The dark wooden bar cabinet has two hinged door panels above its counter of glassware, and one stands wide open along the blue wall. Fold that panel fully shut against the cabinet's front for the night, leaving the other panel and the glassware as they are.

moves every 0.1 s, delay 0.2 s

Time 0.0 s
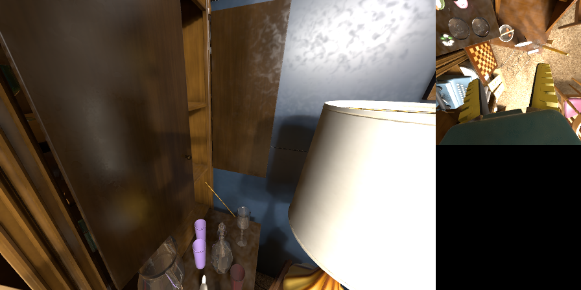C522 R514651258500600500594500465092e484616193

hold
R500499500
R500496500e500496500
R500491500e500491500
R500487500e500486500
R500484500e500483500
R500480500e500481500
R500476500e500479501
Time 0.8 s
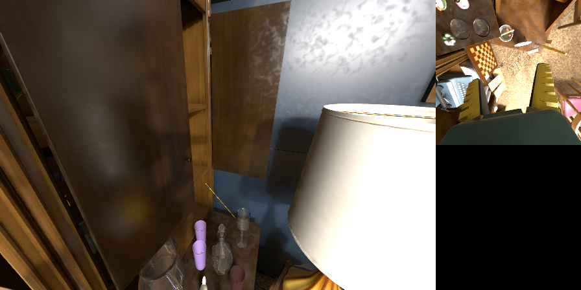C522 R514650258500600500594500465092e484615193

R500474501e500478502
R500477501e500479501
R500481500e500480500
R500481499e500480499
R500480499e500480500
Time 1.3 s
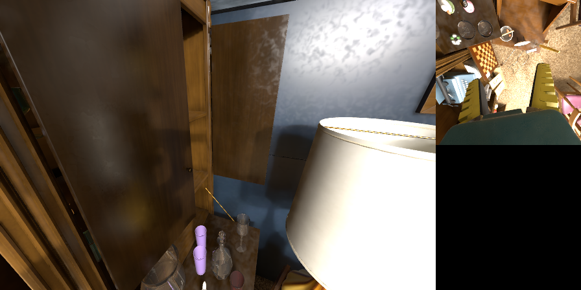C522 R514649258500600500594500465092e484615194

R500481500e500481500
R500482500e500481500
R500480500e500480500
R500480500e500480500
R500481500e500481500
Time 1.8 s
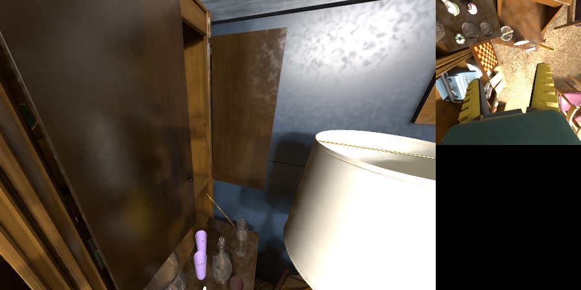C522 R514649258500600500594500465092e484614194

R500481500e500482500
R500483500e500482500
R500483500e500482500
R500482500e500482500
R500481500e500482500
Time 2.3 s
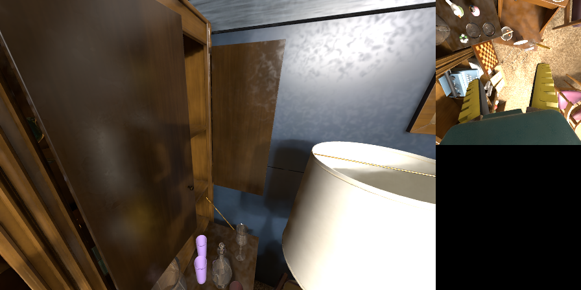C522 R514649258500600500594500465092e484614194

R500482500e500482500
R500483500e500482500
R500483500e500482500
R500482500e500483500
R500482500e500483500
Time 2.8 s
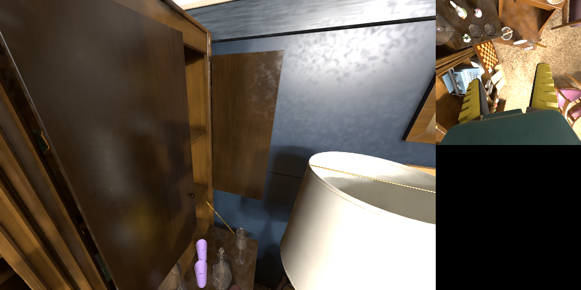C522 R514649258500600500594500465092e484614194

R500483500e500483500
R500484500e500483500
R500483500e500483500
R500483500e500483500
R500484500e500484500
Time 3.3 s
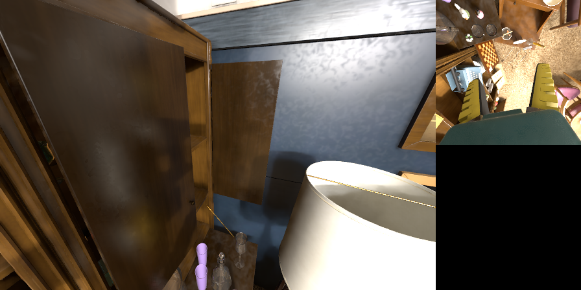C522 R514649258500600500594500465092e484615194

R500485500e500485500
R500485500e500485500
R500485500e500485500
R500485500e500485500
R500485500e500485500
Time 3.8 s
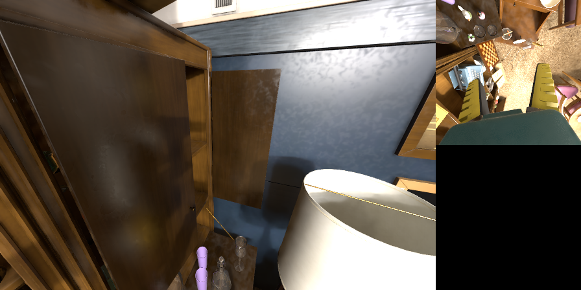C522 R514649258500600500594500465092e484615194

R500487500e500485500
R500490500e500486499
R500495500e500491499
hold
hold
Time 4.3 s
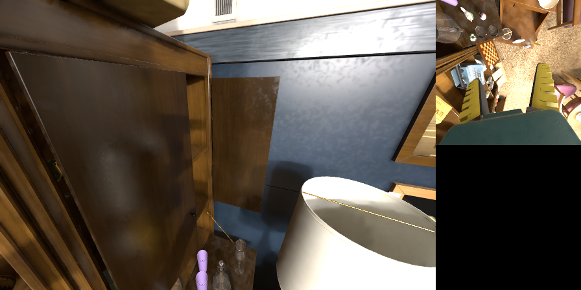C522 R514649258500600500594500465092e484615193

hold
hold
hold
R503496508503496500488
R506492517506492500477
R509487525509488500500
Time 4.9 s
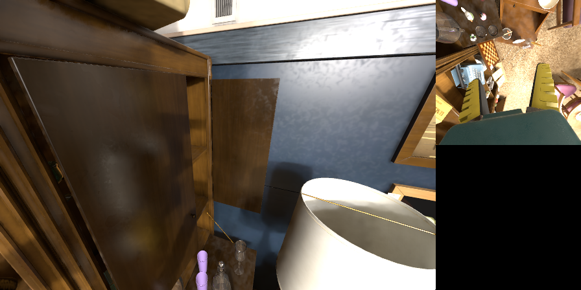C522 R514650258500600500594500465092e484615193

R511484529510486499476
R512481531511485498500
R512480532512485498485
R512478531512485497500
R511477530512485496483
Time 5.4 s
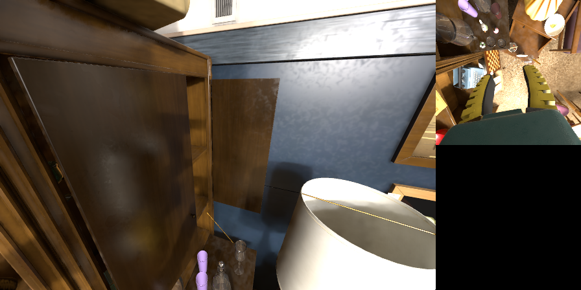C522 R519643271499599516599503487058e487613200

R511475530512485495500
R511473529512485495482
R511471528512486494500
R510470527511486494482
R510469527511487493500
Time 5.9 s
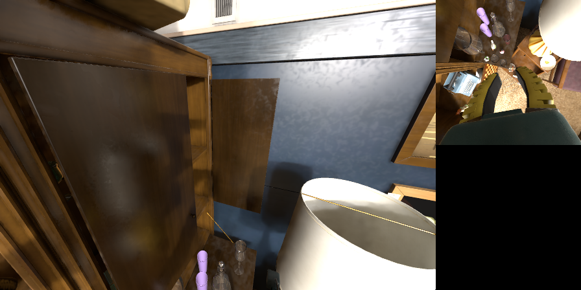C522 R525630288499593536599495516029e491609209

R510468526512487492483
R509466524512487492500
R509464524512487491500
R509463523511488490500
R509463521511489490500
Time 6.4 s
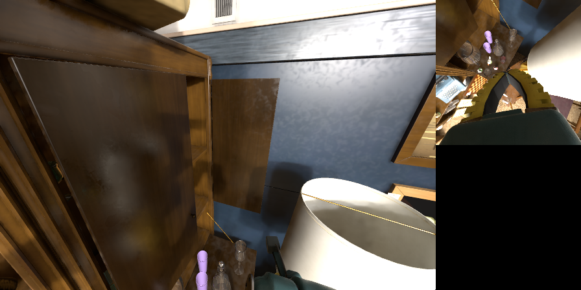C522 R531613302499584555590477538000e495603217

R508461519512489489500
R507460518512489489500
R507458518511489489500
R506458516511490488500
R506457514511491487500
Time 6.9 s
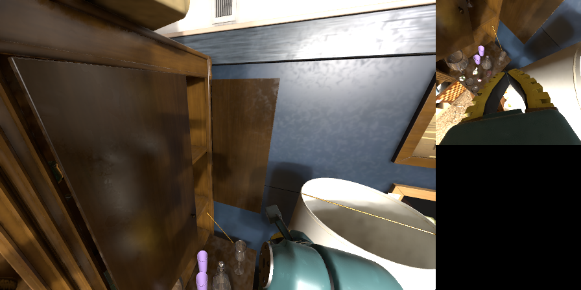C522 R535592314500571571573451549000e499596224

R505457513511491487500
R505454512511491487500
R504455510511492486500
R504453508511492486500
R503454507511492486500
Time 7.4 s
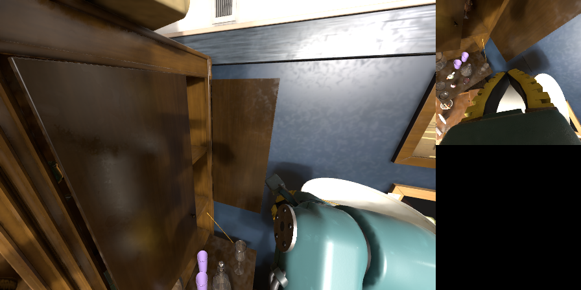C522 R538568321500555583549427548000e503587230

R502452505511493485500
R501453503510494485500e505485508
R502454501510495486500
R501457500510496487500
R500465500508497489500
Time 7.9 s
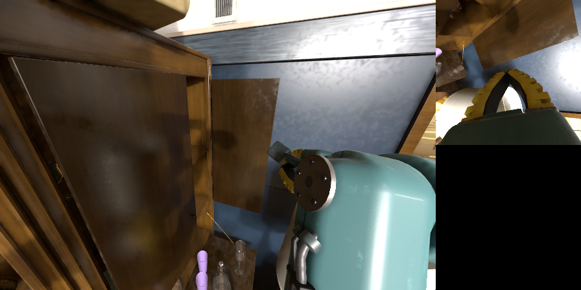C522 R540542325501538593519409537000e506577234

R500474499506497491500
R500486499
hold
hold
hold
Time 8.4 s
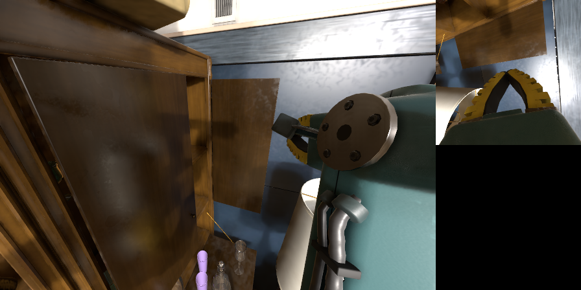C522 R540526325501526597500403526000e508570235

hold
B505500500
B514500500
B524500500
B534500500
B542500501
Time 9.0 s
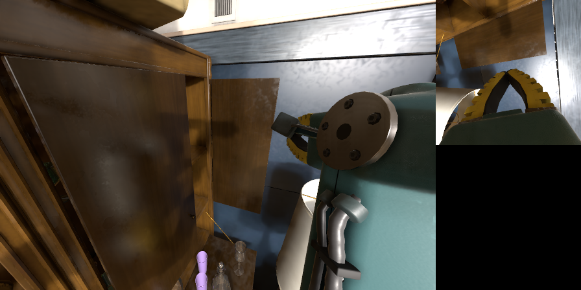C522 R540526325501526597501403526000e508571236

B550500501
B556500501
B561500500
B565500501
B568499501
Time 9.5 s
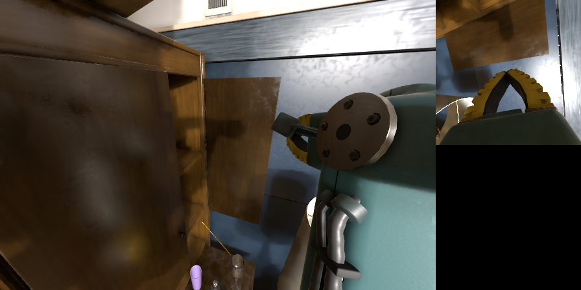C522 R540526325501526597501403526000e508571235

B568499501
B567500500
B565500501
B562500501
B557500501
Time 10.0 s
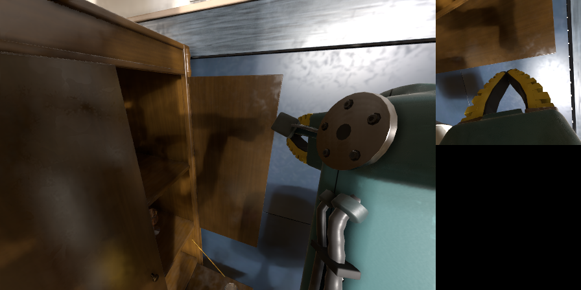C522 R540526325501526597501403526000e508571235

B550499500
B543499500
B535500500
R500500500 B526500501
B515500500
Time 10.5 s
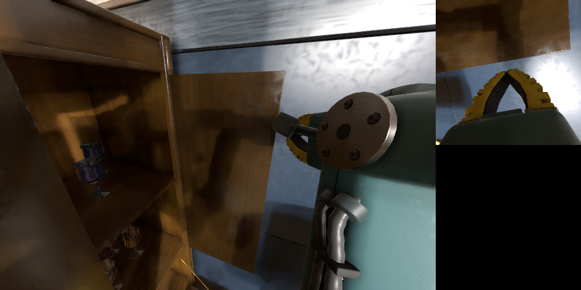C522 R540526325501526597501403526000e508571237

B506500500
hold
hold
hold
hold
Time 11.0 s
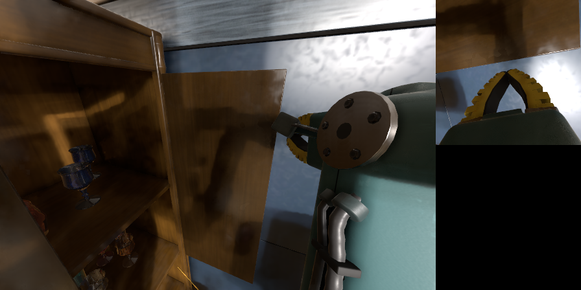C522 R540526325501526597501403526000e508571235

R509502511500498500500
R517505524500495500500
R519506533500493500500
R516504536500492500500
R510502534501492500500
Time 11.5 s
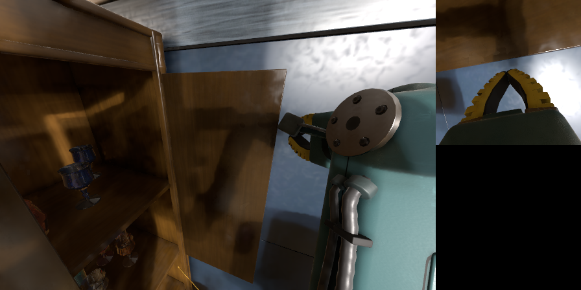C522 R542526328499526596500403526000e510568237

R504501530501493500500
R499501526501494500500
R495500521501494499500
R491500515500495500500
R488499510500497500500
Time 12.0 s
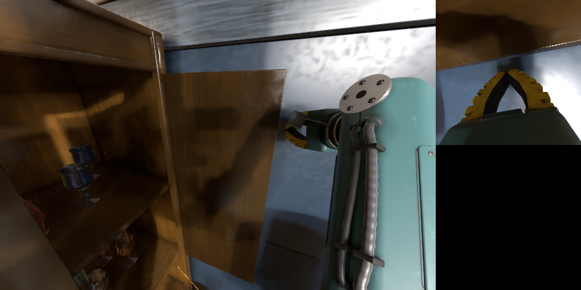C522 R548528346485526595496403526000e516552242

R486500503500498500500
R486501497
R488500491500501500500
R490500485501502500500
R488501480501502500500
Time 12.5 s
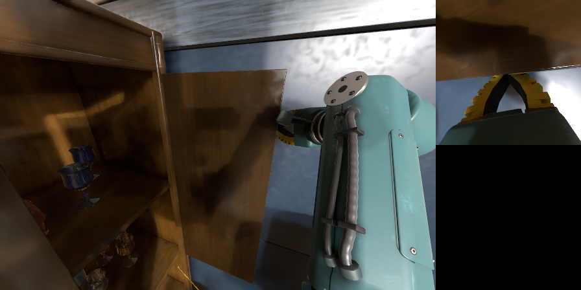C522 R541528351478526594494403525000e514550244

R487502476501502500500
R483502472502501500500
R479504468503501501500
R473505464505501501500
R469507462506500501500
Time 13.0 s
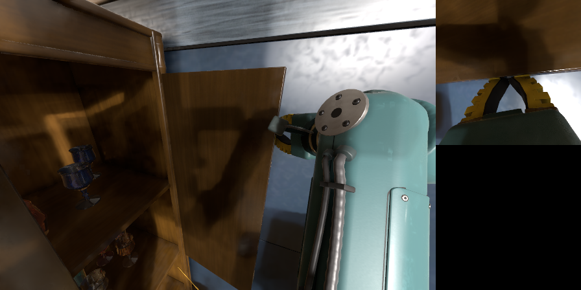C522 R536528340482524595495403523000e510566239

R465509462507500502500
R463508463508500502500
R459508466508497501500
R456508470508494501500
R454510473507491502500
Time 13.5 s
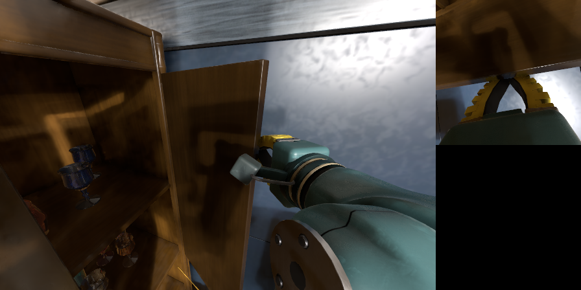C522 R521531320484512598498401512000e501588229

R452510476507489502500
R450510480506487502500
R448510484504485501500
R448509489503484501500
R447510495502482501500
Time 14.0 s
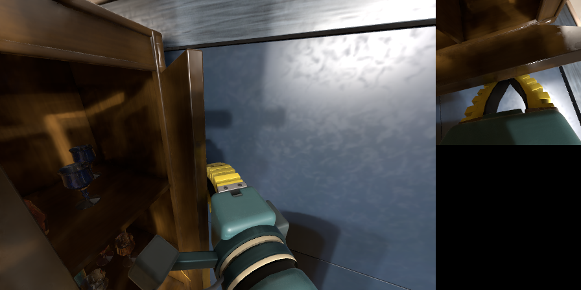C522 R494536304469496595501400496000e491605218

R447509500502481501500
R448506504501481501500
R449503508501482501500
R452501510500483500500e491495517
R460501511500486500500e492494517
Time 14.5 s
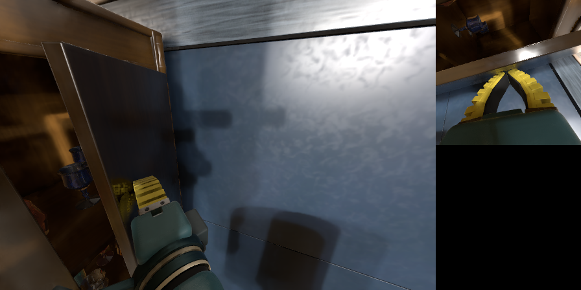C522 R465541301441492580505400493000e485609217

R469500511500489500500e494494515
R477500510500492500500
R483500508500494500500
R488501506500496500500
R491500505500497500500
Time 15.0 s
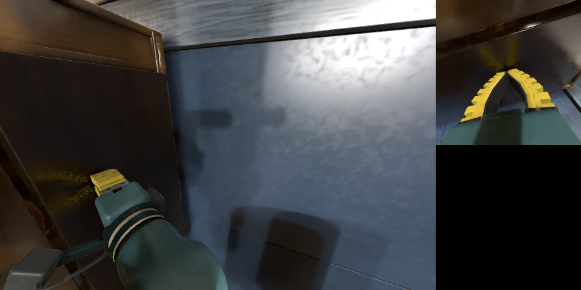C522 R446541307424492565506400495000e481607225

R493500503
R495500502
R496500502500500500500
R497500502
R497500501
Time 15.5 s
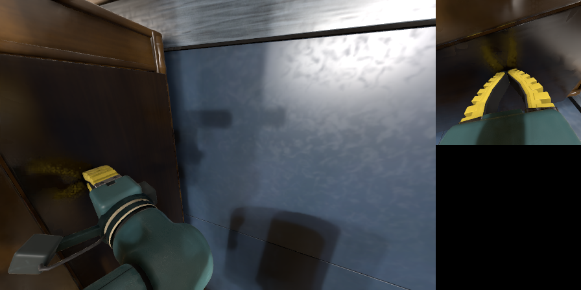C522 R441541309421492560507400495000e479605227

R496500501
R495500501
R496500502
R497500502
R497500501
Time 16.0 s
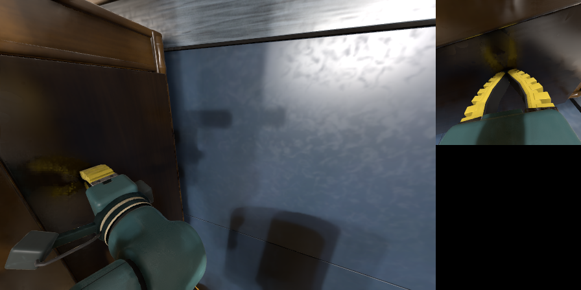C522 R439541310421492560507400495000e478605227

hold
R498500501
hold
hold
R506500496500501500500
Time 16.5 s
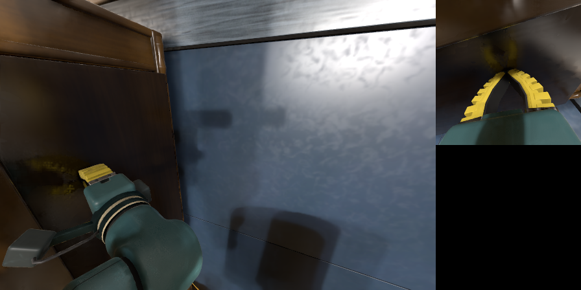C522 R438541311421492560507400495000e478605228

R515500492500503501540
R524500487500504501540
R529501484500505500540
R534500482500506500540
R536500481500506500540
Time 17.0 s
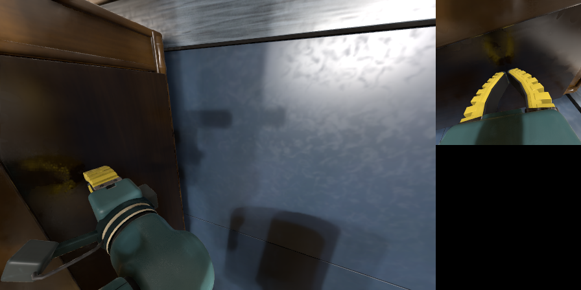C522 R442541308422491562507400495002e480607225

R534500483500506500540
R529500485500505500540
R522500488500503500528
R516500491500502500500
R509499495
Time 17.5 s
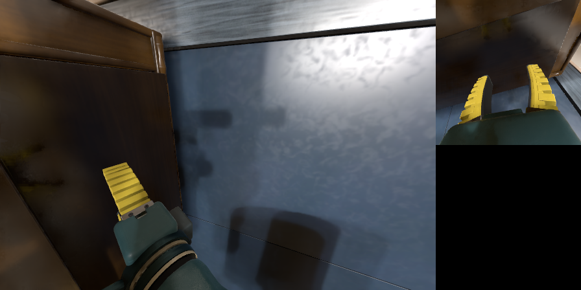C522 R461541298430491571507400494075e487611218

R503500499
hold
hold
hold
hold
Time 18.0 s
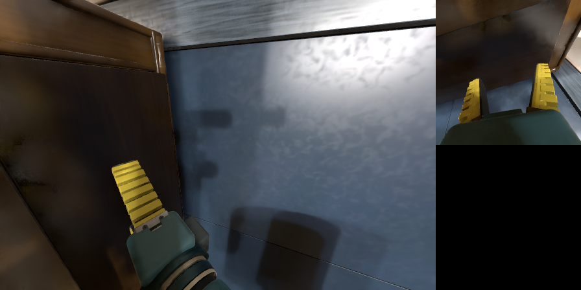C522 R466541295432491573507400494089e489612217

hold
hold
hold
hold
hold
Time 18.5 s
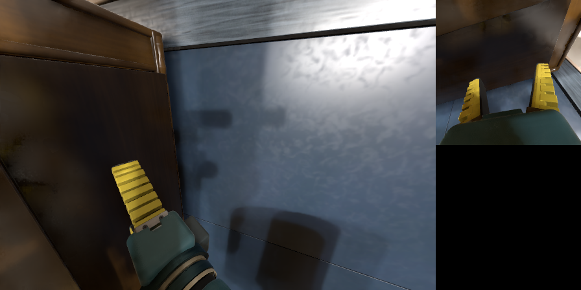C522 R466541295432491572507400494089e489612217

done
